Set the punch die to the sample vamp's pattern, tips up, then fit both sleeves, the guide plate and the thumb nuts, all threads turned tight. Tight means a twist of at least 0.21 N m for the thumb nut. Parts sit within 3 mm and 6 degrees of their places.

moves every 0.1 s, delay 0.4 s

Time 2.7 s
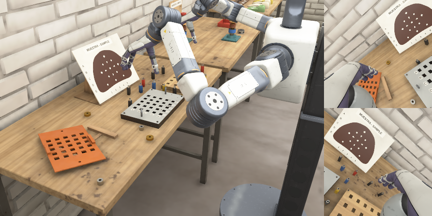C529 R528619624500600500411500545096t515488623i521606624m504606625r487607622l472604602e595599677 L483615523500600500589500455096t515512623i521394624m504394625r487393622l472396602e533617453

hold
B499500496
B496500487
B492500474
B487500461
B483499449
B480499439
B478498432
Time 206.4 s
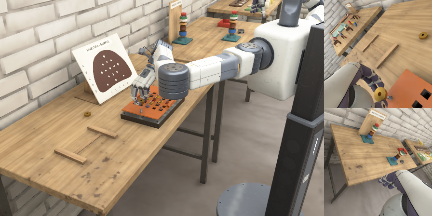C529 R630602685500600500477500597096t515488623i521606624m504606625r487607622l472604602e708593675 L480659544500600500571500570022t515472624i524435626m506435625r490458556l478458551e510608480

L500513500500500501500
L500510500
L500508500
L500505499
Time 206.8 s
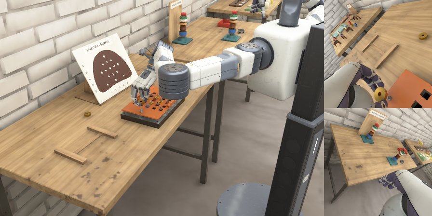C529 R630602685500600500477500597096t515488623i521606624m504606625r487607622l472604602e708593675 L480660544498600500571501570022t515472624i524435626m506435625r490458556l478458551e510608480

L500504498
L500504499
L500505500
hold
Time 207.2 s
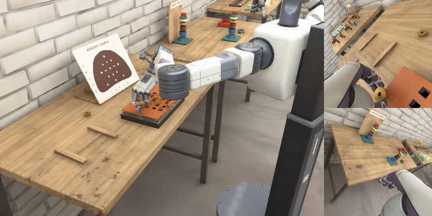C529 R630602685500600500477500597096t515488623i521606624m504606625r487607622l472604602e708593675 L480665544498600500571501570022t515472624i524435626m506435625r490458556l478458551e510609480

hold
hold
hold
hold
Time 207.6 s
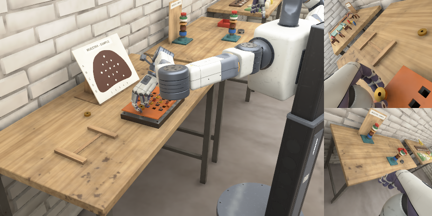C529 R631602685500600500477500597096t515488623i521606624m504606625r487607622l472604602e708593675 L480666544497600500571502570022t515473624i524435625m506435625r490458556l478458551e510609480

L500502500
L500504500
L500505500
L500504500
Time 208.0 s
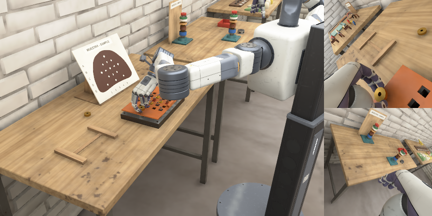C529 R630602685500600500477500597096t515488623i521606624m504606625r487607622l472604602e708593675 L480667544498600500571501570022t515473624i524436625m506435625r490458556l478458551e510609480

hold
L500501499
hold
hold
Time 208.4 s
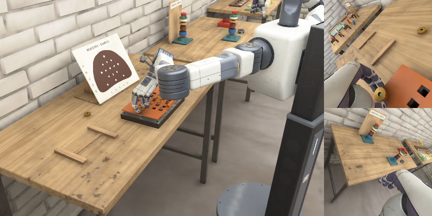C529 R630602685500600500477500597096t515488623i521606624m504606625r487607622l472604602e708593675 L480668544498600500571501570022t515473624i524436626m506435625r490458556l478458551e510609480

L500501499500512500500t501481495i498510497m500507498r499499499
L500501499500527500500t502480494i498511496
L500501499500543500500
Re501500500 L500501499500553500500t501480494e541500456
L500501499500559500500
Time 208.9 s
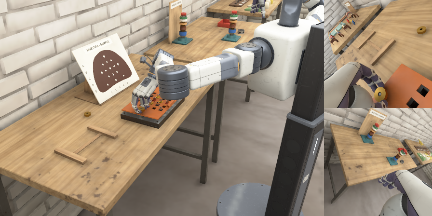C529 R630603685500600500477500597096t515488623i521606624m504606625r487607622l472604602e708593675 L480668544498600500572501570022t515473624i524436625m506436625r490458556l478458551e509609480

L500501500500561500500
L500501499500557500500
Re501500500 L500501499501552500500e531485480
L500501500501547500500
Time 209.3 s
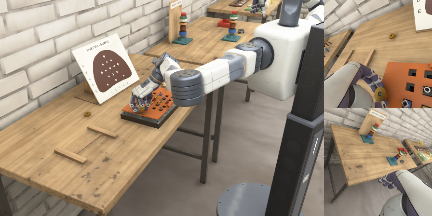C529 R631602685500600500477500597096t515488623i521606624m504606625r487607622l472604602e708593675 L480668544499600501598501520021t516472624i524436625m506436625r489457556l478458551e519608469

L500501500501544500500
L499501500501541500500
L499501499501540500500
L499501500501540500500t500482495m501508497e493507503
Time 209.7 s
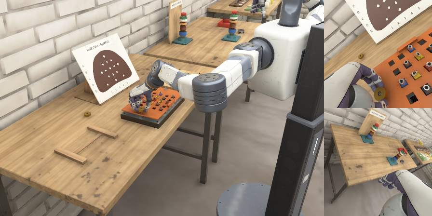C529 R630602685500600500477500597096t515488623i521606624m504606625r487607622l472604602e708593675 L480669544501600501587500450021t516472624i524435625m506436625r489457556l478458551e534606457

L499501500501541500500
L500501500501544500500e481517511
L500501500500551500500
L500501500500557500500
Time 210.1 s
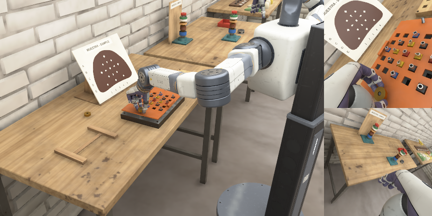C529 R631603685500600500477500597096t515488623i521606624m504606625r487607622l472604602e708593675 L480669544502600501549500413021t516471624i524435625m506435625r489457556l478458551e536602456

L500501501500561499500
L500501501500562499500
L500501500500563500500
L501501500500563500500
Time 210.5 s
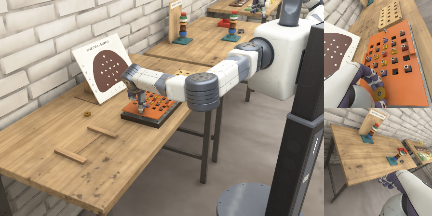C529 R630603685500600500477500597096t515488623i521606624m504606625r487607622l472604602e708593675 L480668544502600500490501401021t515472624i524435625m507435625r489457556l478458551e530607460

L501501500499563500500
Re499500500 L501501500499563499500e473499542
L500501500499563499500
L500501500499562500500i498510497
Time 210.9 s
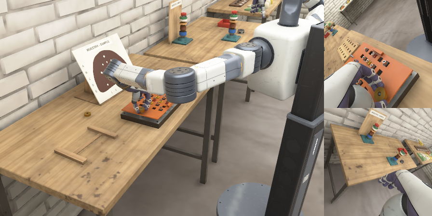C529 R630602685500600500477500597096t515488623i521606624m504606625r487607622l472604602e708593675 L480668544501600500421501439021t515472624i524435625m507435625r489457556l478458551e515608474

L501501500499562500500t502480493
Re500500500 L501501500499559500500e492492518
L500501500499552500500e495487513
L500500500499541500500
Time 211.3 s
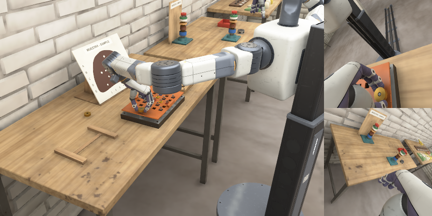C529 R630603685500600500477500597096t515488623i521606624m504606625r487607622l472604602e708593675 L480669544501600499401501517021t515472624i524436625m507436625r489457556l478458551e504608489

L500501499499524500500e499493504
L500501499
hold
hold
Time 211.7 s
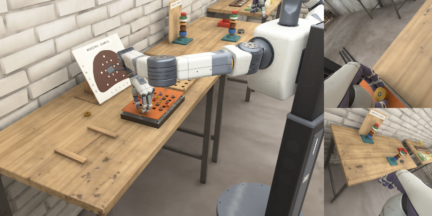C529 R630602685500600500477500597096t515488623i521606624m504606625r487607622l472604602e708593675 L480669544499600498438501579022t515472624i523436625m507436625r489457556l478458551e501606496

L500501500500498500500t500486496i499507498m500505498
L500501500500496500500t500496499i500502499m500501499
L500501499501486500500t500501500i500499500m500499500
L500501499501473500500t500503500i500496500m500497500
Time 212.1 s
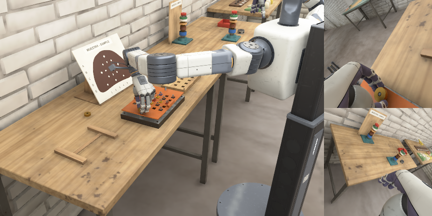C529 R630603685500600500477500597096t515488623i521606624m504606625r487607622l472604602e708593675 L480669544499600498451502587022t516473624i523436625m507436625r489457556l478458551e500604497

L500500499501457500500t500505500i500494500m500494500r500500501
L500500500501445500500t501505500i500494500m500493500r500501502l500500503
L500500500502438500500r500502506l500501504
L500500500502436501500t500501500r500501504l501502506
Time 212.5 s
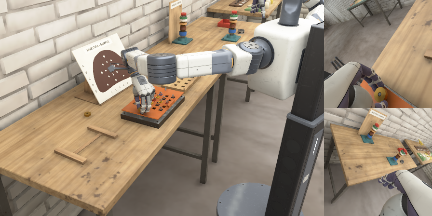C529 R630603685500600500477500597096t515488623i521606624m504606625r487607622l472604602e708593675 L480669544499600498441501581025t515475624i524435625m507435625r489457556l478458551e500604497

L500499499501436501500r501503504l501501503
L500499500501435500500r501502504
L500499500501435500500l500500502
Re500500500 L500499500501434500500t500499500r500500502e537510454
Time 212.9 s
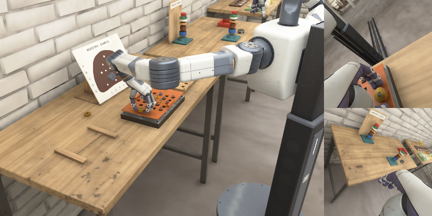C529 R630602685500600500477500597096t515488623i521606624m504606625r487607622l472604602e708593675 L480669544500600499402500521037t516480624i524428625m507428625r490459560l478459554e503606492

L500500500501435500500r500499501
L500500501501435501500r499499502l501501502
L500499500500438501500e543511464
L500499500501441501500
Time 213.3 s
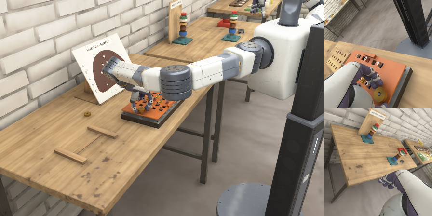C529 R630602685500600500477500597096t515488623i521606624m504606625r487607622l472604602e709593675 L480669544500600499420499440036t515479624i524428625m507427625r491461564l478460557e511608478

L501499501501447501500
L501499501501452501500
L500499501501456501500e517496489
L500499501501456501500e510502495
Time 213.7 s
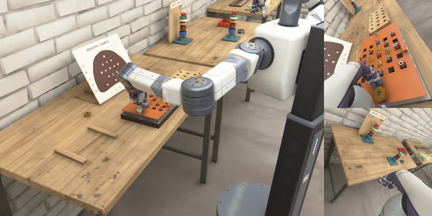C529 R630602685500600500477500597096t515488623i521606624m504606625r487607622l472604602e708593675 L480669544501600499492499400036t515479624i524428625m507427625r490460566l479461560e527612462

L500500501500457500500
L499499500500456500500e495505503
L499500500500453500500
L499499500500449500500
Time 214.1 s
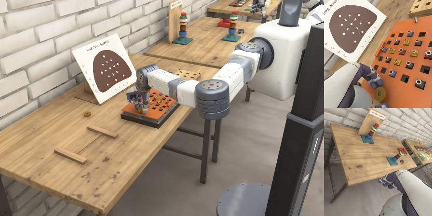C529 R630603685500600500477500597096t515488623i521606624m504606625r487607622l472604602e708593675 L480669544500600500553500415036t515479624i524428625m507427625r490460566l479461560e537611456

L499500501500445500500
L499500500500440500500
L499500500500436500500
L499500500499434500500
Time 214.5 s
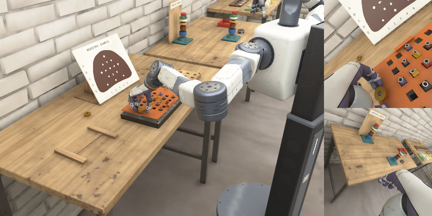C529 R630602685500600500477500597096t515488623i521606624m504606625r487607622l472604602e708593675 L480669544500600500592499460036t515479624i524428625m507427625r490460566l479461560e536613456

L500500500499435500500
Re499500500 L501500500498436499500e463488551
L501500500499439499500
L500499500499447499500
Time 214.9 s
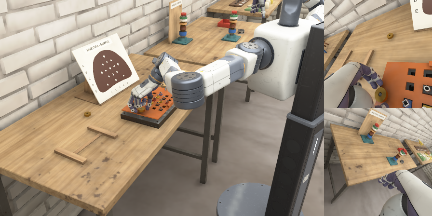C529 R630602685500600500477500597096t515488623i521606624m504606625r487607622l472604602e708593675 L480668544500600502593499537036t515479624i524428625m507427625r490460566l479461560e520610468

L501500500499459499500e489492523
L500500500499478499500
L500499500
hold
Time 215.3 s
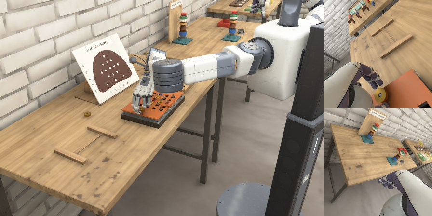C529 R630603685500600500477500597096t515488623i521606624m504606625r487607622l472604602e708593675 L480668544499600501536500593036t515479624i524428625m507427625r490460566l479461560e505606487

L500500500500500500500
L500500500t500497500i500502500m499502500
Lt500496500i500504500m499504500
L500500500500502500500
